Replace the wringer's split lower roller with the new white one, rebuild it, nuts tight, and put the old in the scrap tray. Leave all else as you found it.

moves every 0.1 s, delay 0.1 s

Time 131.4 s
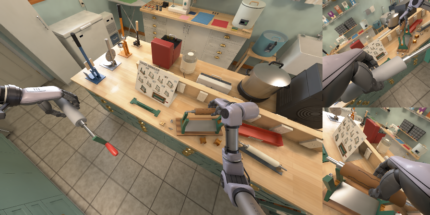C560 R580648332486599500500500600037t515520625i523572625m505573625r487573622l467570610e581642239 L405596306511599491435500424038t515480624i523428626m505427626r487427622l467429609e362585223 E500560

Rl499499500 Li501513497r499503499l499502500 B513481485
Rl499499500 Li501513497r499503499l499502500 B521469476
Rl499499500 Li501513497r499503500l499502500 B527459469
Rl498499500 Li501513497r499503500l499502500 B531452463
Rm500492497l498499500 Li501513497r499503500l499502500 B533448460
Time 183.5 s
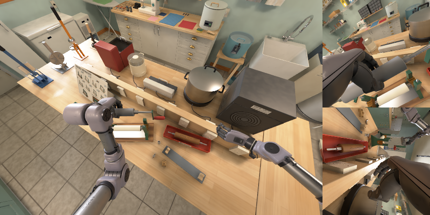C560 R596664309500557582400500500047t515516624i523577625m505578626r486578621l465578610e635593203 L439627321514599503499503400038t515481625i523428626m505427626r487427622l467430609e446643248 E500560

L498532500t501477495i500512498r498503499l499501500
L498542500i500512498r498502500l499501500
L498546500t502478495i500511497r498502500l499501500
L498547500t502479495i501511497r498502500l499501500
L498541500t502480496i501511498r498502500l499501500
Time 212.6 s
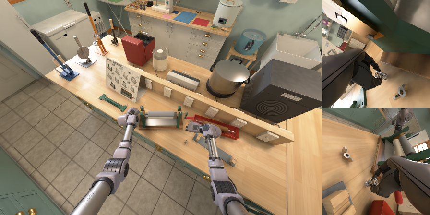C560 R560714323500594535402493520005t514532624i522561625m505543569r489540561l473538555e571651227 L443714355476594524446507416005t514468624i522440625m505457569r489460561l473462555e450642250 E500560

R500468500 L500471500500502500500
R500461500m500500497r500501497l500501498 L500464500500506500500t503490497m500500497r500499497l500499498
R500454500 L499457500500510500500
R500450500 L499452501500514500500
R499448501m500501498r500501499l500501499 L499451501500515500500m500499498r500499499l500499498
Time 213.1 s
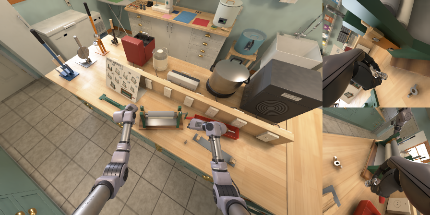C560 R560694323501594535402493520005t514532624i522561625m505543565r488541557l473538553e574651225 L443695355478594526437507422005t514468624i522439625m505457565r488459557l473461553e448644246 E500560

R498449502 L500450500500516500500
R495450505 L503450498499517500500
R490451510t503510497m500501499r500502499l500501499 L506451496499517500500
R483455517 L512454494499517499500
R477460521 L518458490499518499500
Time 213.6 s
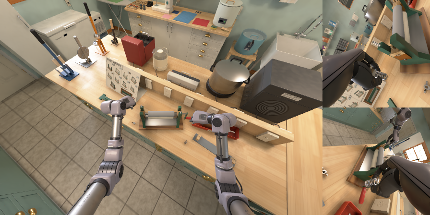C560 R557667326501594535402493520006t514532624i522561625m505545563r488542556l472540551e572648234 L445670354486594532418507444006t514468624i522439625m505456563r488458556l472460551e444641251 E500560

R470466526 L525462487499518500500
R468472528 L530466484499518500500
R467478529 L532473483499516499500
R468483528 L532480484499514499500
R477499519 L523498489499510499500
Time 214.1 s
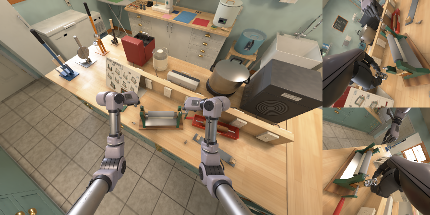C560 R540652340500594534402493519006t514532624i522561625m505545563r488543556l472540551e553640252 L460652346496594534404506471006t514468624i522439625m505456563r488458556l472460551e451639254 E500560

R488514510 L513515494499506500500
R496522503 L505522497t504490497i499511496m500499499r500499500
R499519501 L502518499
R500511500 L500510500500500499500
hold
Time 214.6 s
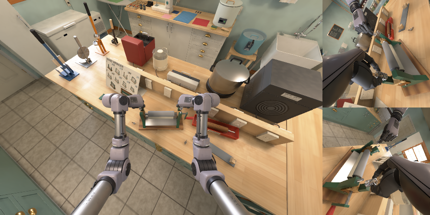C560 R536659344500594534402493519006t514532624i522561625m505545563r488543556l472540551e550641252 L465659344499594534403506479006t515469624i522440625m505455562r488457556l472460551e452641251 E500560

hold
L500500500
R500500500501500500500 L500501500
R500501500502500500500 L500502501501500500500
R500502500503500501500 L501504501502500499500
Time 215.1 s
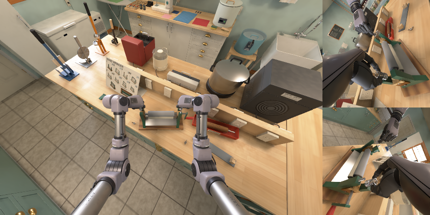C560 R536659344500593536402493519006t514532624i522561625m505545563r488543556l472540551e550641251 L465659344499594534403507479006t516469624i522440625m505455562r488457556l472460551e452641251 E500560

R500504500503500501500t504510498i499490497 L501509500
R500507499503500500500 L500513500
R500512500502500500500 L500515500
R500516500 L500514500
R501516500 L500512500
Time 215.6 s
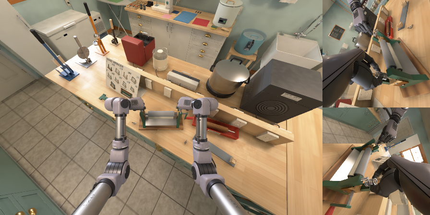C560 R536664344499592540402491519006t516532624i522561625m505545563r488543556l472540551e550643248 L466666344500594535403508479006t516469624i522440625m505455562r488457556l472460551e452642249 E500560

R500513499 L500509500
R500511500 L500508500
R500510500 L500508500t501489497
R500510500 L500508500
R500509500t501510497 L500507500
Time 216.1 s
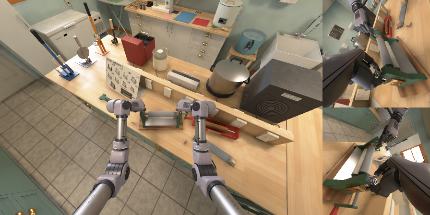C560 R536670344500592540402491519006t516532624i522561625m505545563r488543556l472540551e550644246 L466670344500594535403508479006t515468624i522440625m505455562r488457556l472460551e452643248 E500560

L500505500
R500502500
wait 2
Rt502507498i499493498 Lt502492498i499508497
Rt501502499i500497499 Lt501497499i500503499
Rt500499500i500501500 Lt500501500i500499500
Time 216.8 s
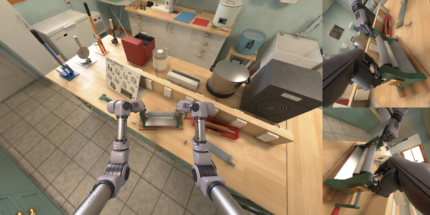C560 R536672344500592540402491519006t515532624i522561625m505545563r488543556l472540551e550644246 L466671344500594535403508479006t514469624i522440625m505455562r488457556l472460551e451643247 E500560

hold
Rt500499500i500501500 Lt500501500i500499500
Ri500501500 Li500499500
Rt500497500i500503500 Lt500503500i500497500
Rt501493500i501507500m500499503r500499503l500499502 Lt501507500i501493500m500501503r500501503l500501502
Rt501492500i501507500m500498507r500497506l500498505 Lt501508500i501492500m500501506r500501505l500501504
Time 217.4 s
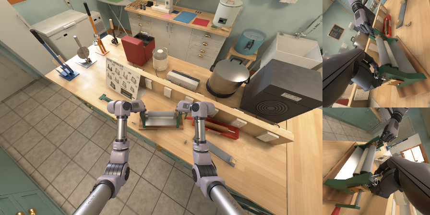C560 R536672344500592540402491519011t514529624i522565625m505545563r488543556l472540551e550644246 L466672344500594535403508479011t514472624i522437625m505455562r488457556l472460551e451643247 E500560

Rm500499508r500497506l501498506 Li501493500r500501505l500501505
Ri500503500m500499507r500498507l500499505 Lm500500506r500501505l500501505
Rm500500505l500500504 Lm500500506r500501504l500501504
Lr500502504l500501503
Rr500500502 Lm500501504r500501503l500500502
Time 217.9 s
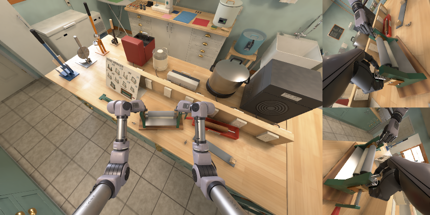C560 R536672344500592540402491519021t515522624i523572625m505543573r489540565l473538559e550644246 L466672344500594535403508479022t515479624i523428625m505456572r489459564l473462558e451643247 E500560

Rm500500501
Ll500500501
hold
R500499500t500497500i500502500 L500498500t500503500i500497500
R500493500t500493500i501506500 L500490500t500506500i500494500
R500487500t500490500i501509500 L500481500t500509500i501491500
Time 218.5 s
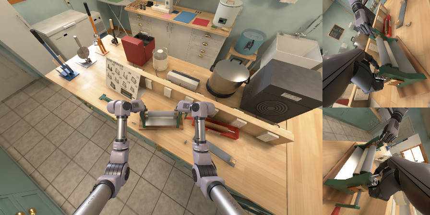C560 R536671344500592540402491519024t515519624i523574625m505543574r489540566l473538559e550644246 L466670344500594535403508479025t515481624i523426625m505457574r489460566l473462559e452643248 E500560

R500481500t500489500i501511500 L500471500t500511500i501489500
R500479500t500489500i501511500 L500466500t500512500i501489500
R500481501t500488500i501511500 L500469501t500512500i501489500
R500485501t500488500i501511500 L500476501t500512500i501489500
R500492500t500489500i501510500 L500488500t501510500i501490500
